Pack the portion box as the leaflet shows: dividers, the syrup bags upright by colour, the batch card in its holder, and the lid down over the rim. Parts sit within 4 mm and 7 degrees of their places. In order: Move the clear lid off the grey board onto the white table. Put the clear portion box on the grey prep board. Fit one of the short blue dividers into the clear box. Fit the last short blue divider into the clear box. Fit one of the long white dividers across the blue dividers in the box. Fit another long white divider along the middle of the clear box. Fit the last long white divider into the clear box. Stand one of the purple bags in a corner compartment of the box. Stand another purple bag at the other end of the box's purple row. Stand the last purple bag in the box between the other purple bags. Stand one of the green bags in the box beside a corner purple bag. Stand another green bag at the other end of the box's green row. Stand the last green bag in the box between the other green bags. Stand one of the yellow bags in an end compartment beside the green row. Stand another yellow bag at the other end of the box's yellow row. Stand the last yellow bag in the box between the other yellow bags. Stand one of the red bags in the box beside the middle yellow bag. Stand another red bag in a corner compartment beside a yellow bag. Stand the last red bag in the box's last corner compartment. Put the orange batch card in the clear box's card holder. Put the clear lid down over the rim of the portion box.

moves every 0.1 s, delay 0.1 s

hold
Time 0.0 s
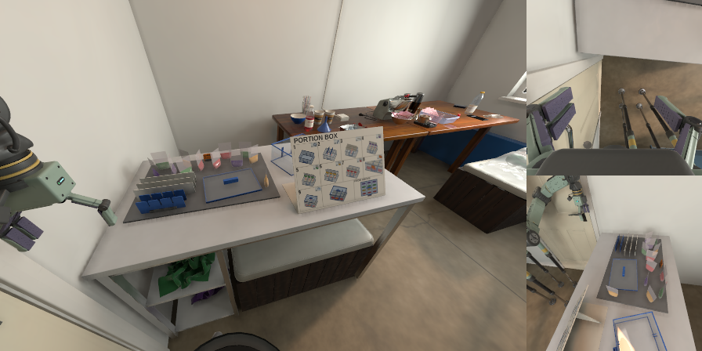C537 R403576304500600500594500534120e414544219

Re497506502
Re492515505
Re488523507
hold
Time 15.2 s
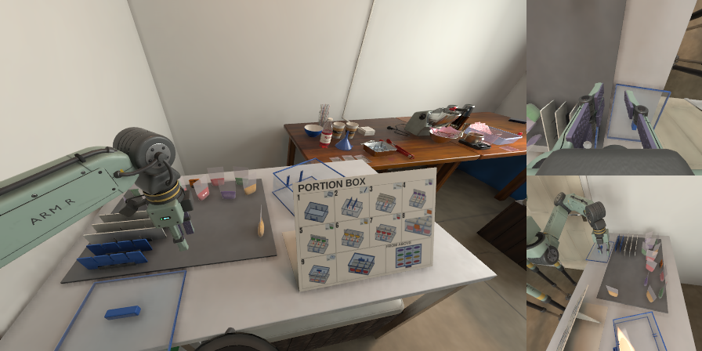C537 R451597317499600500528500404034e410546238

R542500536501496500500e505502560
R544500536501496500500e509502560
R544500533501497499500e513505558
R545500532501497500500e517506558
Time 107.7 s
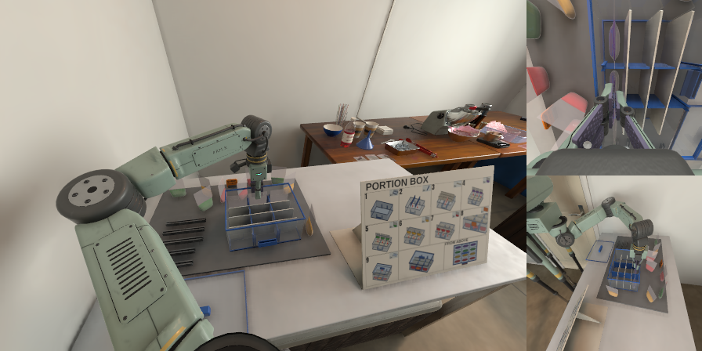C537 R494609368500600500518500402002e430556304

hold
hold
R501498501
R503496501
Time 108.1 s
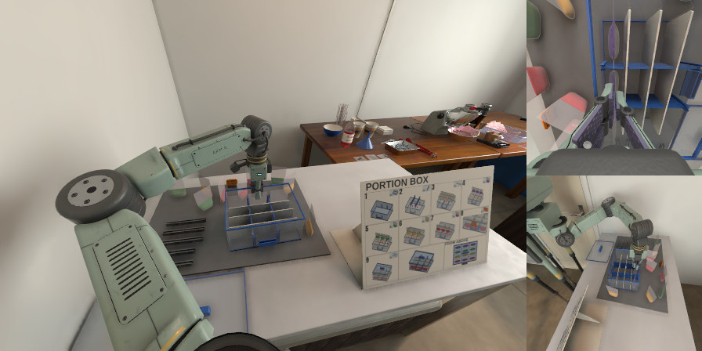C537 R494609368500600500518500402002e430556304

R503499501
R502503500
hold
R501501500500500500503
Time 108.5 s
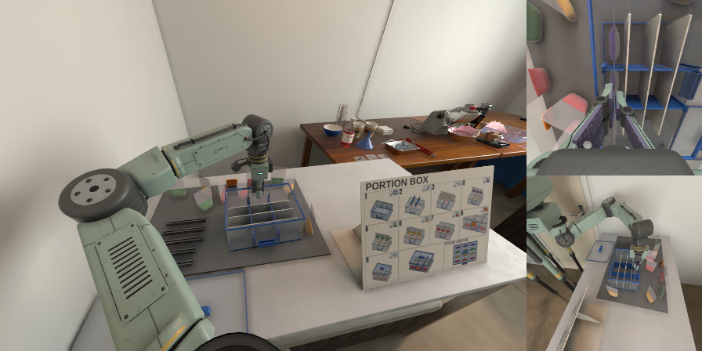C537 R495609368500600500518500402002e431556305

hold
R500500500
hold
hold
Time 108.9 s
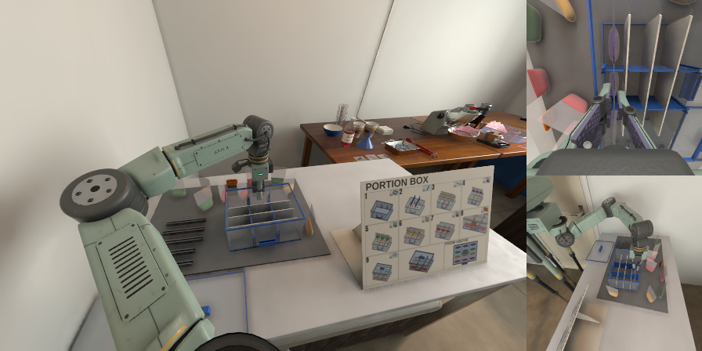C537 R495609368500600500518500402008e431556305

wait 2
R500492500e501493498
R500483501e503489498
R502472505500502500500e507487501
R506470512500504500512e513488507
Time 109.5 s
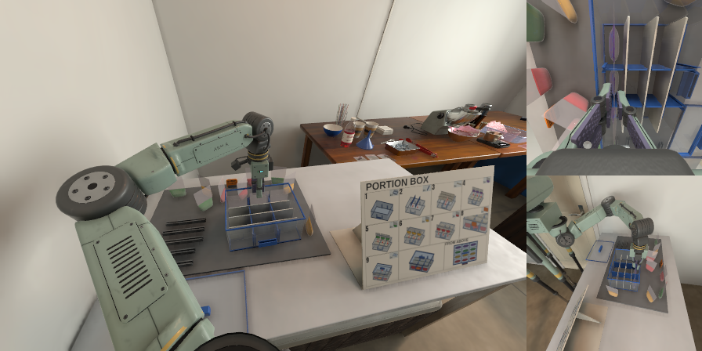C537 R495606368500600500518500402008e431554305

R513479526500506500500e523493518
R519492539500507500500e533501528
R522500546500508500500e539505532
R522502546501508500500e541506530
